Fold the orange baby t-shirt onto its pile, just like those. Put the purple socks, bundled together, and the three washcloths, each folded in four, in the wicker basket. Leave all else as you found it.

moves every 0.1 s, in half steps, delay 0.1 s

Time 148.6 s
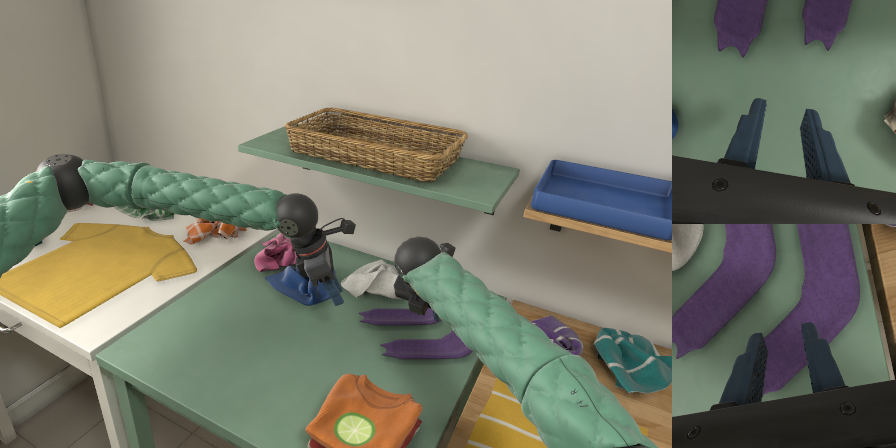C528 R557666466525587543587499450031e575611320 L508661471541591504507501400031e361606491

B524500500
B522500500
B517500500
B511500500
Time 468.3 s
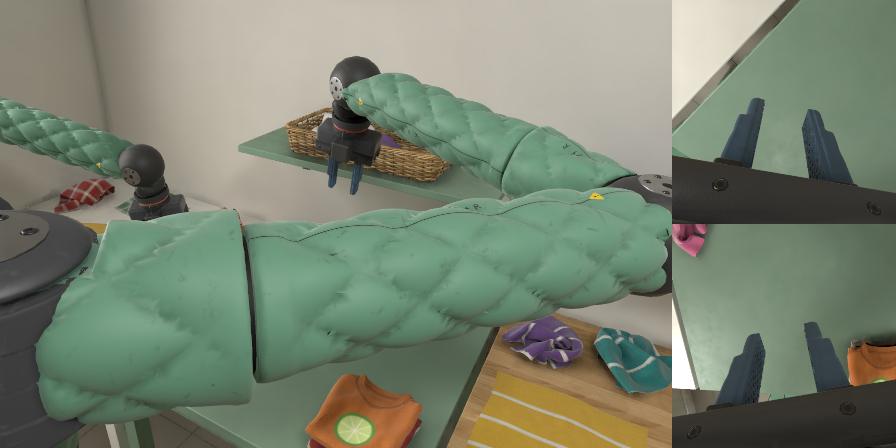C528 R507600472494597524593515465035e576558351 L413648493513598516598485510034e284560491

R497556490504490498500e499528498 L511508539499466489500
R499554494506490499497e501526493 L511508539499466489500
R500552496506488499500 L514506540501466488500
R498554496506488499500 L513506538500468487500
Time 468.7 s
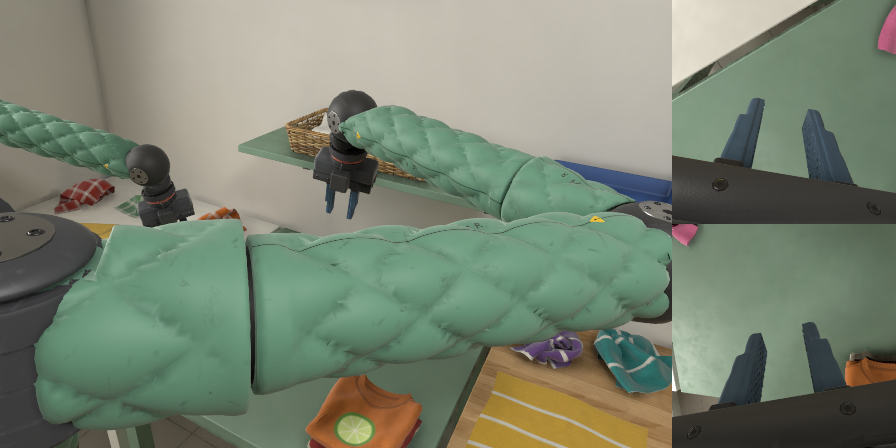C528 R506614471493596527595515474032e577564348 L415651504517597519590477537034e284563491

R498554501508488498500 L513508538498468487500
R497552504508488498500 L513506538498468487500
R496552506508488498500 L515508537498466487500
R496552509508488498500 L513506538497466486500
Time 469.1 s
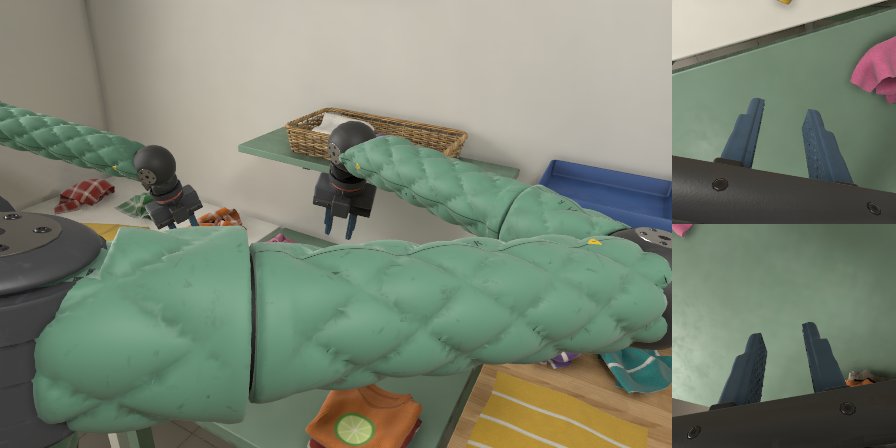C528 R505625471491595531597514483032e577569347 L418653511520595522578471555034e285566491

R496552513508488498500 L515506537497468486500e517514507
R494550514508488498500e490526516 L515508537497468486500e518512509
R494550519510486497500 L515506537497468486500
R493550522510486497500 L515506537495468487500
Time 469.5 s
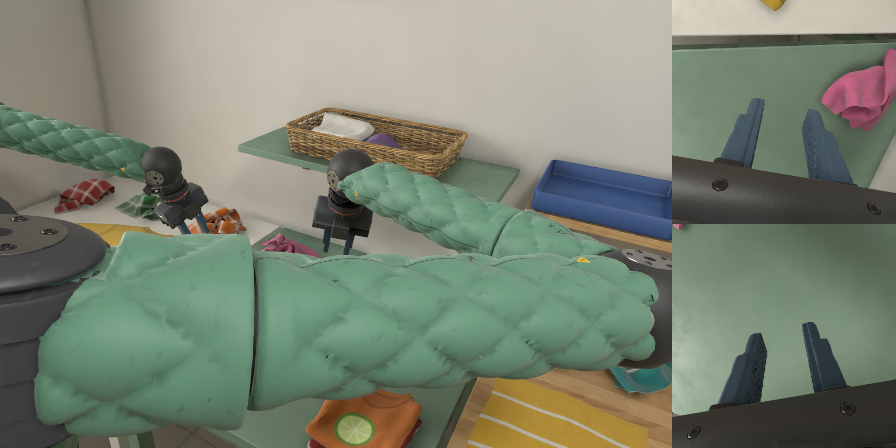C528 R504638475489593536599514494032e575576348 L421655521525594525556465575034e287569491

R491550522510486497500 L516506537494468485500
R493548526512486496500 L516508537496468484500
R492548529512486496500 L516508537496470484500
R491546531512486496500 L516506537494470485500
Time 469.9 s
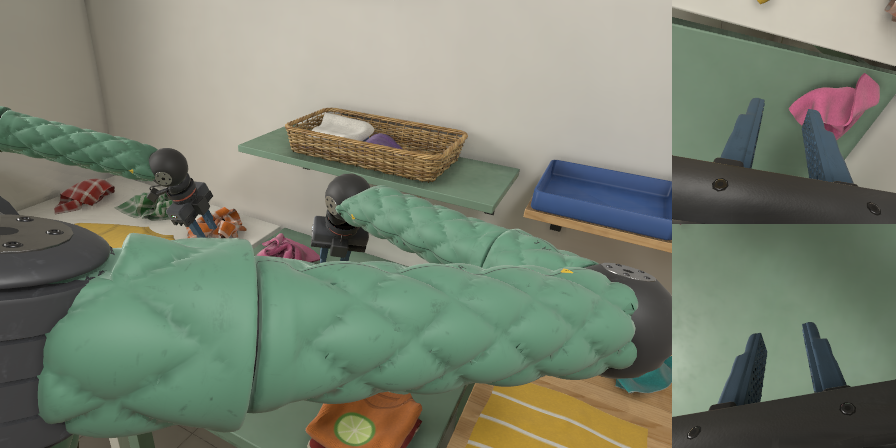C528 R503648480488591540599511504032e574581350 L424657529528592527535464586034e288572492

R495548534512486496500e483528529 L516508537494468485500
R494546537513486498500 L518506536494468483500
R493546539512486496500 L520508535494470483500e529520508
R493546539513484495500 L518506536494470483500e531518509
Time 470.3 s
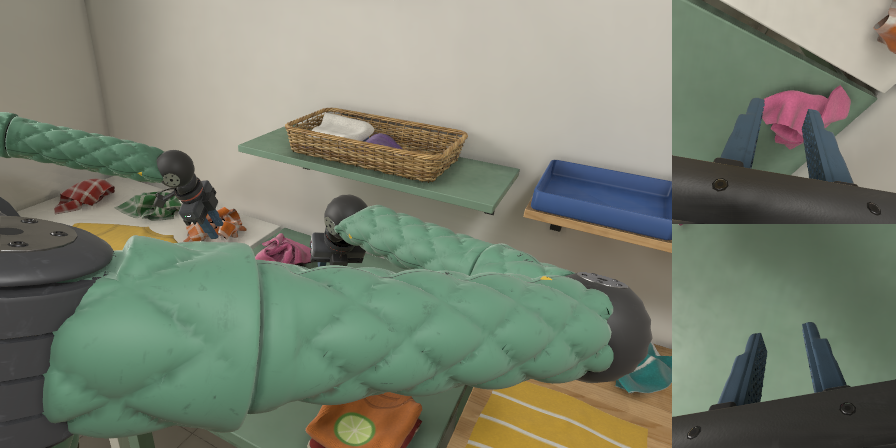C528 R501660489485587547598508517032e570589356 L428660538533590530507466594034e292577492

R495540539513486495500 L518506531494474485500
R497534533512488496500 L515506526494478488500
R497524524510492497500 L514502518495482491500
R499514516506494499500 L508498512499488494500
